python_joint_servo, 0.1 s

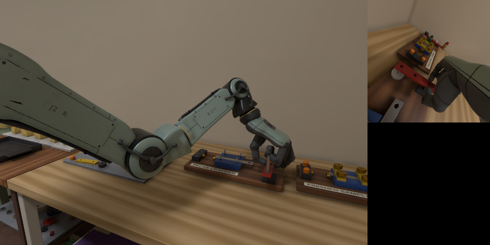R joints 25 45 72 -34 -98 56, 671 -396 60, 0 0 -100, -3 -100 0, 9, tips 23 36 129, 24 74 130, 8 54 75, -14 52 68. Torso joints 558. Base. Camera -17 -432 362, 87 43 -24, 44 -90 0
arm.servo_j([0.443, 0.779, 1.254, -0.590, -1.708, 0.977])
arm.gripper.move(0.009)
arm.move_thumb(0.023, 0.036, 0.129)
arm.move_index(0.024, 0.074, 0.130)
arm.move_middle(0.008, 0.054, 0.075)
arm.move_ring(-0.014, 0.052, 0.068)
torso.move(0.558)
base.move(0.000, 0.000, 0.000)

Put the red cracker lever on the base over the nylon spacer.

arm.servo_j([0.447, 0.772, 1.259, -0.578, -1.703, 0.971])
arm.gripper.move(0.000)
arm.move_thumb(0.024, 0.049, 0.123)
arm.move_index(0.026, 0.061, 0.124)
arm.move_middle(0.008, 0.054, 0.076)
